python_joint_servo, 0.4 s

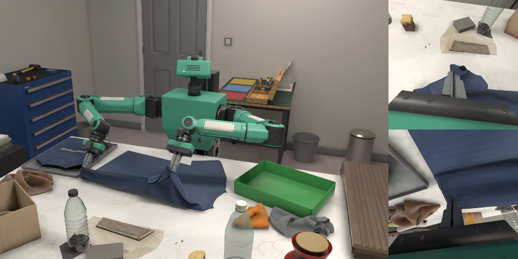R joints 94 71 -96 123 -126 68 -114, 597 -350 885, 64 -5 -77, 9 100 0, 2. L joints 101 43 -89 117 -121 79 -107, 637 143 989, 69 -6 -72, -8 -100 0, 3. Torso joints 495. Base. Camera 1881 744 1687, -87 -35 -35, -38 92 2
right.servo_j([1.638, 1.231, -1.672, 2.154, -2.197, 1.186, -1.995])
right.gripper.move(0.002)
left.servo_j([1.763, 0.745, -1.560, 2.042, -2.113, 1.374, -1.862])
left.gripper.move(0.003)
torso.move(0.495)
base.move(0.000, 0.000, 0.000)

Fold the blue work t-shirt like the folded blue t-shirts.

right.servo_j([1.624, 1.227, -1.675, 2.143, -2.211, 1.174, -1.992])
right.gripper.move(0.001)
left.servo_j([1.730, 0.741, -1.578, 2.028, -2.173, 1.342, -1.853])
left.gripper.move(0.000)
